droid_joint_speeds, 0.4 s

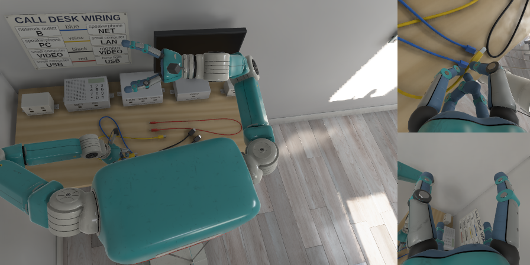R joints 84 30 -20 128 66 -64 134, 305 52 629, 26 96 -7, 96 -27 -4, 126, tips 0 -73 123, 72 0 123, 0 72 123, -72 0 123. L joints 57 58 -86 130 -123 49 4, 295 130 64, 3 -44 -90, 9 -89 44, 0, tips 0 23 123, 7 0 123, 0 17 79, -8 0 123. Torso joints 483. Base. Camera -153 112 1196, 38 -26 -89, -31 -94 15

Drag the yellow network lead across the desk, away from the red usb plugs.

[0.00, 0.00, 0.00, 0.00, 0.00, 0.00, 0.00, 0.00, 0.000, 0.000, 0.000, 0.000, 0.000, 0.000, 0.000, 0.000, 0.000, 0.000, 0.000, 0.000, -0.12, 0.58, -0.12, 0.08, 0.07, -0.33, -0.30, 1.00, 0.000, 0.000, 0.000, 0.000, 0.000, 0.000, 0.000, 0.000, 0.000, 0.000, 0.000, 0.000, 0.000, 0.000, 0.000, 0.000]
